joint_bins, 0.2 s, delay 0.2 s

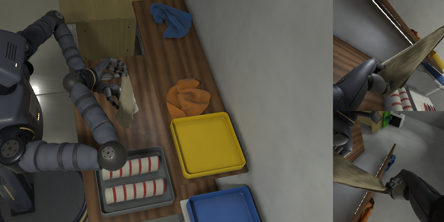R joints 107 22 -82 131 37 -82 9, 471 41 1301, 93 -16 -34, 17 99 0, 0, tips 14 50 123, 22 55 127, 4 54 125, -12 46 119, -27 49 110. L joints 57 59 -95 131 140 37 5, 459 48 1072, 24 -96 -17, -97 -24 0, 8, tips 15 -36 124, 21 -58 125, 4 -58 125, -12 -59 122, -27 -61 109. Torso joints 777. Base. Camera 297 -816 2424, 23 50 -84, 97 -23 12

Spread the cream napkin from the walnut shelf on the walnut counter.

129 128 129 127 129 128 127 0 128 128 128 128 128 128 128 128 128 128 128 128 128 128 128 127 128 128 127 126 128 129 20 128 128 128 128 128 128 128 128 128 128 128 128 128 128 128 128 128 128 128
